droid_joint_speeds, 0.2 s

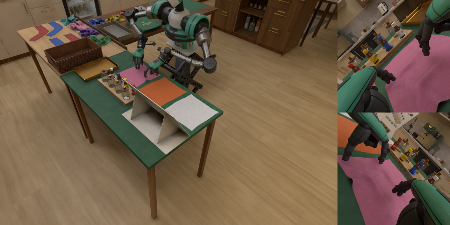R joints 73 61 -94 136 22 -50 61, 405 -61 844, 17 11 -98, 80 56 20, 88, tips 15 -4 125, 24 97 126, 6 99 125, -10 40 66, -22 39 59. L joints 36 54 -59 138 9 -75 64, 414 101 844, 19 -4 -98, -97 18 -19, 89, tips 16 6 124, 23 -97 127, 6 -99 125, -10 -40 66, -21 -40 59. Torso joints 232. Base. Camera 1244 1250 1792, -48 -54 -69, -76 65 2

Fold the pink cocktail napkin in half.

[0.10, 0.03, 0.06, 0.04, 0.18, -0.05, -0.06, 0.16, -0.006, -0.008, -0.005, 0.000, 0.000, 0.000, 0.000, -0.005, 0.000, 0.000, 0.000, 0.000, 0.000, 0.000, 0.000, 0.06, 0.01, 0.06, 0.07, 0.11, -0.08, -0.04, 0.15, -0.003, 0.000, -0.005, 0.000, 0.000, 0.000, 0.000, 0.013, 0.000, 0.000, 0.000, 0.000, 0.000, 0.000, 0.000, 0.001, 0.000, 0.000, 0.00]
